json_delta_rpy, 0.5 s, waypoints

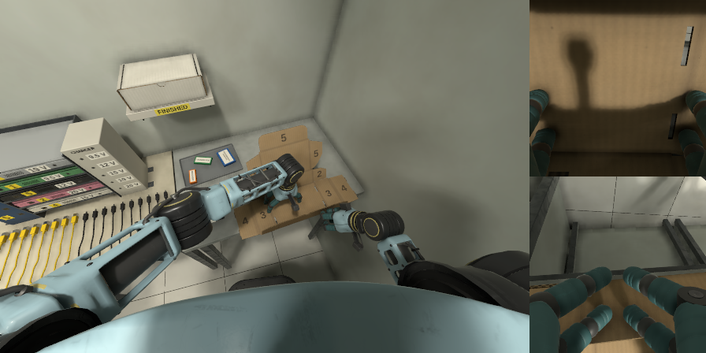R 328 -259 841, 45 22 -87, -25 96 11, 8, tips 19 -12 131, 19 12 131, -19 12 131, -19 -13 131. L 420 -113 815, 1 0 -100, -22 97 0, 109, tips 19 62 131, 19 -63 131, -19 -63 131, -19 63 131. Base. Head -7 57. Camera 116 -7 1480, 54 -6 -84, -12 -99 0

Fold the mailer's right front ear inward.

{"right": {"position": {"x": -12.1, "y": -86.4, "z": -14.4}, "rotation": {"roll": 9.6, "pitch": -5.6, "yaw": 6.4}, "thumb": {"thumb_x": 0.0, "thumb_y": -0.1, "thumb_z": -0.3}, "index": {"index_x": 0.0, "index_y": -0.2, "index_z": 0.7}, "middle": {"middle_x": 0.0, "middle_y": 0.1, "middle_z": 0.0}, "ring": {"ring_x": 0.0, "ring_y": 0.6, "ring_z": -0.3}}, "left": {"position": {"x": -1.0, "y": 0.7, "z": -12.1}, "rotation": {"roll": 0.0, "pitch": 0.4, "yaw": -0.3}, "grip": 0.85, "thumb": {"thumb_x": 0.7, "thumb_y": -3.4, "thumb_z": 1.4}, "index": {"index_x": 0.0, "index_y": 2.9, "index_z": 0.9}, "middle": {"middle_x": 0.0, "middle_y": 1.1, "middle_z": 0.1}, "ring": {"ring_x": 0.0, "ring_y": -3.1, "ring_z": 1.7}}, "base": {"forward": -0.1, "left": -0.2, "turn_left": 0.0}}
